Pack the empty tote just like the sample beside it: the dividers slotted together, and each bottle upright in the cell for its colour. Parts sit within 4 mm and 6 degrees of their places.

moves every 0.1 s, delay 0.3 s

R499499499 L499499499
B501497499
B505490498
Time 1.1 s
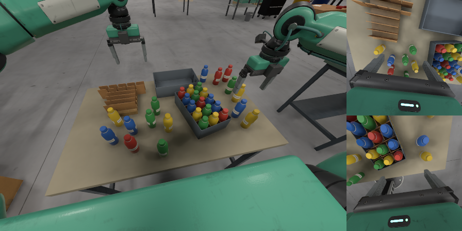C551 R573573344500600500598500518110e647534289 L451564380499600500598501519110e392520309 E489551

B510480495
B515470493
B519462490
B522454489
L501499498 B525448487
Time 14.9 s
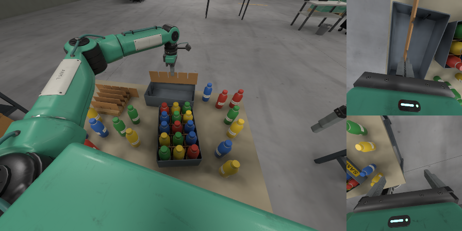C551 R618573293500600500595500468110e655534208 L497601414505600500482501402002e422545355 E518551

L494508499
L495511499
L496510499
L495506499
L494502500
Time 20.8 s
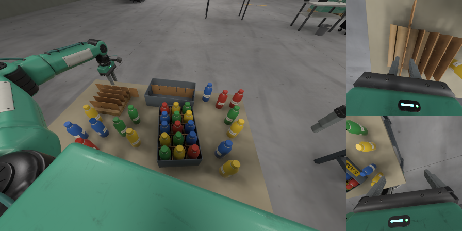C551 R618573293500600500595500468110e655534209 L398617416500600500482500402028e369552328 E518551

hold
hold
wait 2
L502498499
hold
hold
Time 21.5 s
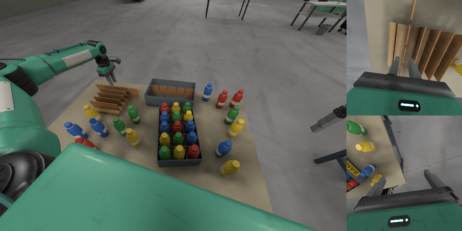C551 R618573293500600500595500468110e655534209 L397618416500600500481500402028e368553327 E518551

hold
L501507499
L502515499
L501520500
L500520499
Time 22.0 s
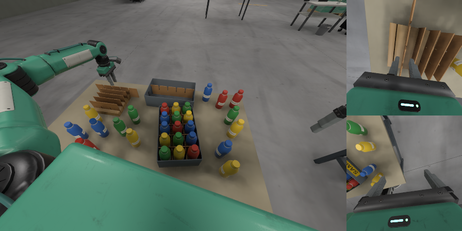C551 R618573293500600500595500468110e655534209 L398618416500600500481500402028e369552328 E518551

L500515499
L500510499
hold
hold
L501499499500500500472
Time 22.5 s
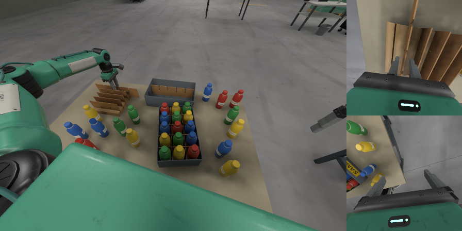C551 R618573293500600500595500468110e655534209 L398628416500600500481500402028e369556328 E518551

hold
hold
hold
hold
hold
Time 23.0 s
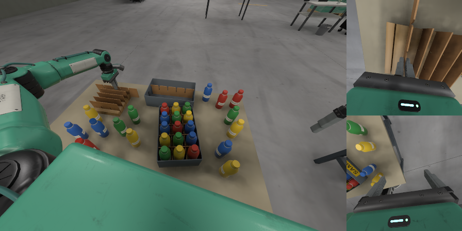C551 R618573293500600500595500468110e655534209 L398629416500600500481500402003e370556329 E518551

L500487499
L500473499
L505459498e500486499
L512452496e501482500
L526454494e504486503
L539464492e508492507
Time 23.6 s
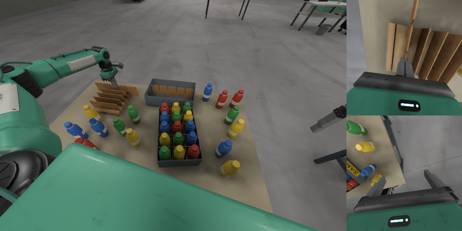C551 R618573293500600500595500468110e655534208 L398624416500600500481500402002e369555328 E518551

L549476491500500499500e512492511
L553484491e515492513
L554490490
L556494489500500499500
L555498489
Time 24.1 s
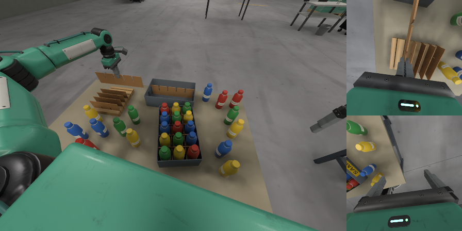C551 R618573293500600500595500468110e655534209 L414604413501600500481501402002e371548330 E518551

L555498490e524498518
L555499489500500499500e526495518
L555499489500500498500e528496518
L556499489e529498517
L555498490e534498519
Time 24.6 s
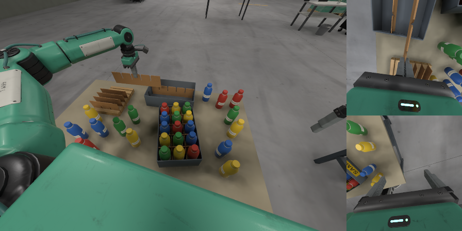C551 R618573293500600500595500468110e655534209 L444601408501600500481501402002e381546338 E518551

L554499489500500499500e535499518
L554500489e537499517
L548501490500500499500e534500514
L540502492e530500511
L527503494
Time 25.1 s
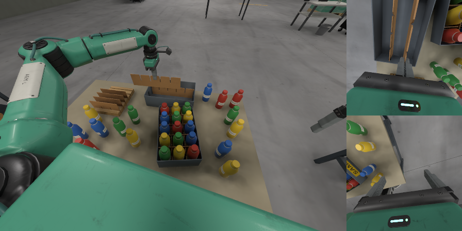C551 R618573293500600500595500468110e655534209 L473601402503600500482501402002e397544347 E518551

L516503496500500499500
L506503498
hold
hold
hold
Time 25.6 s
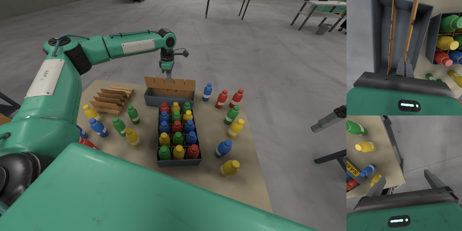C551 R618573293500600500595500468110e655534208 L492602399504600500482501402002e409544352 E518551

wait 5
L498499500
hold
L498499499
hold
hold
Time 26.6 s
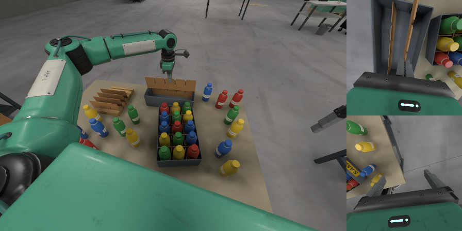C551 R618573293500600500595500468110e655534208 L493603399504600500482501402002e410544352 E518551

L500501499499500500500
L501504499
L500508499
L499509499
L496506500
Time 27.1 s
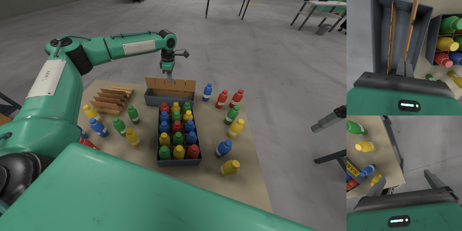C551 R618573293500600500595500468110e655534209 L493603399504600499482500402002e410545352 E518551

L494502500
L495502500
L498503499500500502500
L499506500
L499508500501499503500
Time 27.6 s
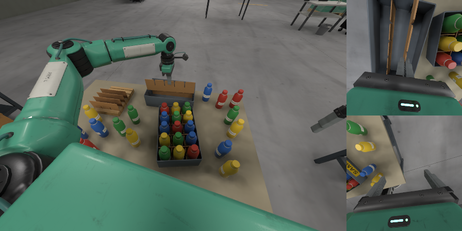C551 R618573293500600500595500468110e655534208 L492606399505600499482500402002e409546352 E518551

L498506499
hold
hold
hold
L499507500
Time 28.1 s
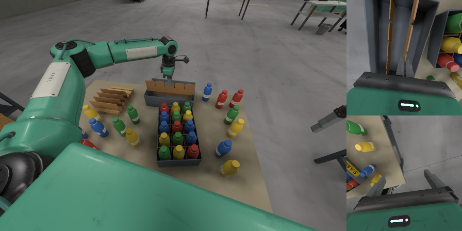C551 R618573293500600500595500468110e655534208 L492609399501600500482500402002e411547352 E518551

L500514500500500501500
L500519499
L500520499e505508502
L499522499e503509501
L499521499e505509502
L499521499
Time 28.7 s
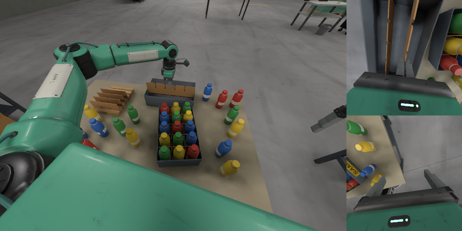C551 R618573293500600500595500468110e655534208 L493615399500600500482500402002e412550353 E518551

L499519500
L499516499
L499511499
L499505499
hold
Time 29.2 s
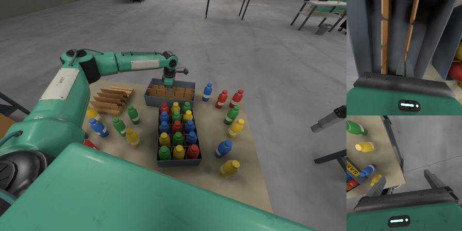C551 R618573293500600500595500468110e655534208 L492626399500600500482500402002e413554353 E518551

hold
L500501499500500500526
hold
L499500499
hold
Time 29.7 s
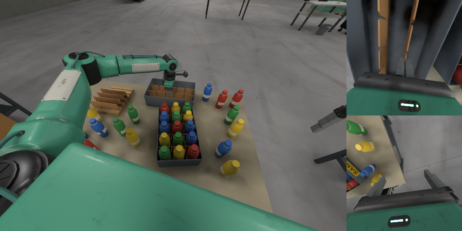C551 R618573293500600500595500468110e655534209 L493629399501600500482500402002e413556353 E518551

L499492499
L499482500
L492472500
L480467500e484485495
L465473501e474486491
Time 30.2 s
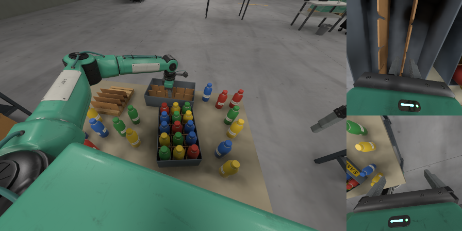C551 R618573293500600500595500468110e655534208 L493629399500600500482500402028e413556353 E518551

L453485503e469493489
L447495504e464498485
L446499503
L446500503
L446499503
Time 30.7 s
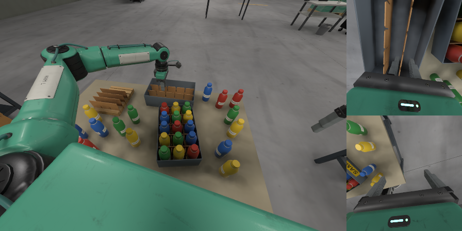C551 R618573293500600500595500468110e655534209 L479616400500600500482500402028e401549349 E518551

L447499503
L447499503e474498482
L446500503
L447499503
L447500502500501501500
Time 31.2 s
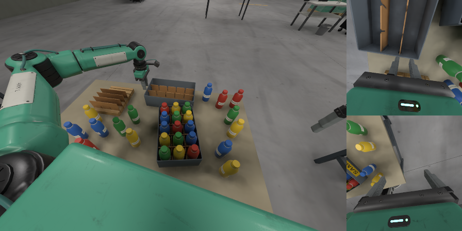C551 R618573293500600500595500468110e655534209 L451616402501600500482500402028e382551339 E518551

L447499503
L447499503
L448499503e485499484
L451500502
L458500502
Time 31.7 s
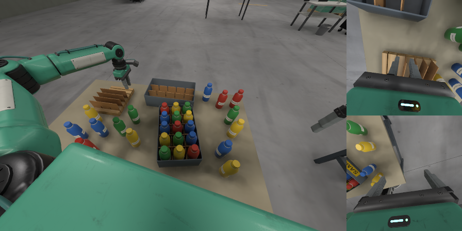C551 R618573293500600500595500468110e655534209 L422616404500600500481500402028e369551328 E518551

L469502501
L481504501
L490504500
hold
hold
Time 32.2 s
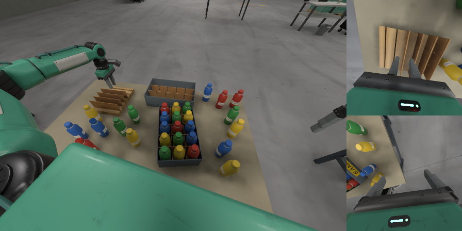C551 R618573293500600500595500468110e655534209 L399617406500600500481500402028e362552321 E518551

hold
hold
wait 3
L502499499
hold
hold
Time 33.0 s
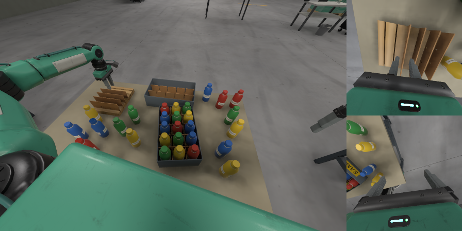C551 R618573293500600500595500468110e655534209 L396618406500600500481500402028e362553320 E518551

hold
L499506498
L499515498
L499519499
L500519500
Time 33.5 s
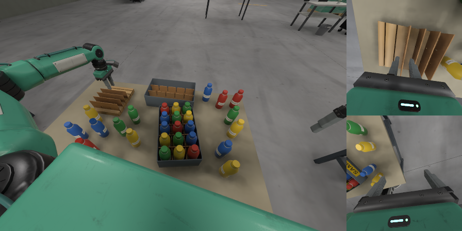C551 R618573293500600500595500468110e655534209 L396618406500600500481500402028e362553320 E518551

L500515499
L500510499
L500504499
hold
hold
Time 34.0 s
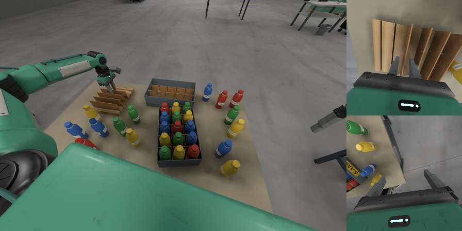C551 R618573293500600500595500468110e655534209 L396628406500600500481500402028e362555321 E518551

L500499499501500500472
hold
hold
hold
hold
hold
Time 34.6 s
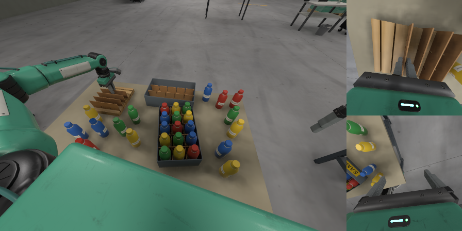C551 R618573293500600500595500468110e655534209 L396629406500600501481501402003e362556321 E518551

L500488499
Re500499501 L500475499e500491500
L500461499
L503453498500499500500
L518457498500495500500
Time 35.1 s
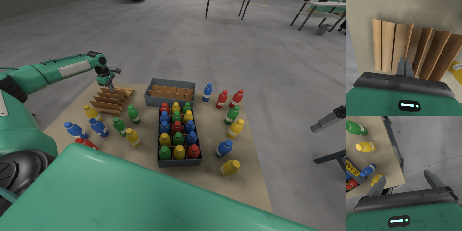C551 R618573293500600500595500468110e655534209 L396626406500600501481501402002e362555320 E518551

L534468498500490500500
L546480499500485500500
L550487499500482499500e517491518
L552491498500482499500
L553492497501482499500
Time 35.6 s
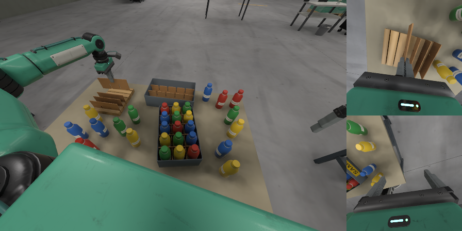C551 R618573293500600500595500468110e655534209 L406606406500600501492501400002e363550321 E518551

L553495497501481499500
L553496497501481499500
L553496498501482499500e527495522
L553496498501482499500e530492522
L553496498501482499500
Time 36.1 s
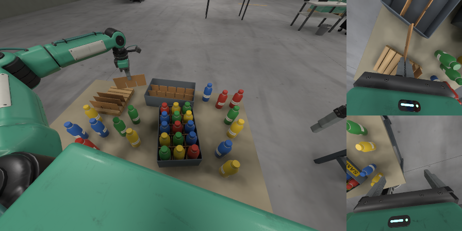C551 R618573293500600500595500468110e655534209 L434602405500600502526502404002e373547331 E518551

L552497497500482499500
L552498498500481499500
L552499498501481499500
L553498498501482498500e539496518
L553498497501482498500e540495516
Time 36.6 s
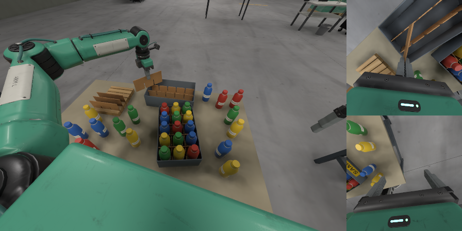C551 R618573293500600500595500468110e655534209 L462601404500600504557503418002e388544342 E518551

L552498498501482499500e543497515
L551499498501482499500e543500513
L551499498501481498500e544499511
L550500498501481498500e545499509
L544501498501482498500
